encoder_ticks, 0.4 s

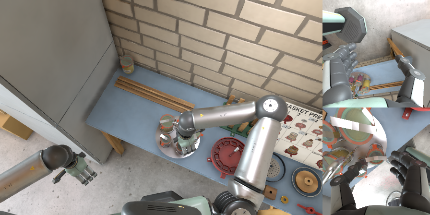R joints 111 37 -121 127 -66 3 -18, 410 -174 135, 0 0 -100, -97 -24 0, 71, tips 0 -45 145, 23 43 147, 0 44 147, -23 43 147. L joints 137 63 -125 142 -80 19 17, 352 290 244, -1 0 -100, 83 55 -1, 94, tips 0 57 145, 23 -54 147, 0 -55 147, -23 -54 147. Torso joints 776. Base. Camera 105 -20 1291, 41 -7 -91, -19 -98 -1
3313,2474,667,3498,1299,2078,1841,71,0,-45,145,23,43,147,0,44,147,-23,43,147,3605,2768,628,3659,1139,2262,2247,94,0,57,145,23,-54,147,0,-55,147,-23,-54,147,776,0,0,2048

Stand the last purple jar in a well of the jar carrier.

3459,2603,685,3594,1224,2196,1812,71,0,-45,145,23,43,147,0,43,147,-23,43,147,3605,2767,628,3659,1140,2262,2247,94,0,57,145,23,-54,147,0,-55,147,-23,-55,147,775,0,0,2048
